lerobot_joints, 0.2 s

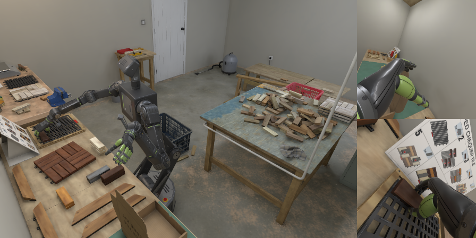R joints 57 48 -63 58 51 -36 2, 651 -454 45, 15 -29 -95, 98 18 10, 42, tips 15 19 124, 24 76 126, 6 75 126, -10 43 56, -22 42 51. L joints 8 42 33 143 0 -91 89, 391 500 414, 92 20 -34, 8 -94 -34, 96, tips 15 12 123, 21 -106 124, 4 -106 125, -13 -107 122, -28 -104 102. Torso joints 462. Base. Camera 589 1326 1126, -48 -69 -54, -83 56 1
{"right_j1.pos": 56.5, "right_j2.pos": 48.2, "right_j3.pos": -62.7, "right_j4.pos": 58.0, "right_j5.pos": 51.2, "right_j6.pos": -36.3, "right_j7.pos": 2.0, "right_grip.pos": 43, "right_thumb_x.pos": 15.4, "right_thumb_y.pos": 18.8, "right_thumb_z.pos": 124.3, "right_index_x.pos": 23.5, "right_index_y.pos": 75.7, "right_index_z.pos": 125.6, "right_middle_x.pos": 6.2, "right_middle_y.pos": 75.3, "right_middle_z.pos": 125.6, "right_ring_x.pos": -10.0, "right_ring_y.pos": 43.0, "right_ring_z.pos": 56.0, "right_little_x.pos": -21.8, "right_little_y.pos": 41.5, "right_little_z.pos": 51.2, "left_j1.pos": 8.4, "left_j2.pos": 41.9, "left_j3.pos": 33.2, "left_j4.pos": 143.5, "left_j5.pos": 0.3, "left_j6.pos": -90.9, "left_j7.pos": 89.4, "left_grip.pos": 100, "left_thumb_x.pos": 15.1, "left_thumb_y.pos": 12.0, "left_thumb_z.pos": 123.1, "left_index_x.pos": 21.1, "left_index_y.pos": -105.7, "left_index_z.pos": 124.2, "left_middle_x.pos": 4.0, "left_middle_y.pos": -106.3, "left_middle_z.pos": 125.3, "left_ring_x.pos": -12.5, "left_ring_y.pos": -106.9, "left_ring_z.pos": 121.6, "left_little_x.pos": -28.2, "left_little_y.pos": -104.4, "left_little_z.pos": 102.2, "t1.pos": 461.8, "forward.pos": 0.0, "left.pos": 0.0, "turn_left.pos": 0.0}

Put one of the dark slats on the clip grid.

{"right_j1.pos": 57.4, "right_j2.pos": 47.2, "right_j3.pos": -63.1, "right_j4.pos": 56.4, "right_j5.pos": 52.3, "right_j6.pos": -37.8, "right_j7.pos": 0.3, "right_grip.pos": 29, "right_thumb_x.pos": 15.4, "right_thumb_y.pos": 20.8, "right_thumb_z.pos": 124.3, "right_index_x.pos": 23.5, "right_index_y.pos": 73.7, "right_index_z.pos": 125.6, "right_middle_x.pos": 6.2, "right_middle_y.pos": 73.3, "right_middle_z.pos": 125.6, "right_ring_x.pos": -10.2, "right_ring_y.pos": 43.3, "right_ring_z.pos": 55.8, "right_little_x.pos": -21.2, "right_little_y.pos": 40.7, "right_little_z.pos": 51.9, "left_j1.pos": 8.5, "left_j2.pos": 41.9, "left_j3.pos": 33.1, "left_j4.pos": 143.5, "left_j5.pos": 0.3, "left_j6.pos": -91.0, "left_j7.pos": 89.4, "left_grip.pos": 100, "left_thumb_x.pos": 15.0, "left_thumb_y.pos": 11.9, "left_thumb_z.pos": 123.1, "left_index_x.pos": 21.1, "left_index_y.pos": -105.6, "left_index_z.pos": 124.2, "left_middle_x.pos": 4.0, "left_middle_y.pos": -106.2, "left_middle_z.pos": 125.3, "left_ring_x.pos": -12.6, "left_ring_y.pos": -106.9, "left_ring_z.pos": 121.5, "left_little_x.pos": -28.2, "left_little_y.pos": -104.4, "left_little_z.pos": 102.2, "t1.pos": 461.8, "forward.pos": -0.1, "left.pos": 0.0, "turn_left.pos": 0.0}
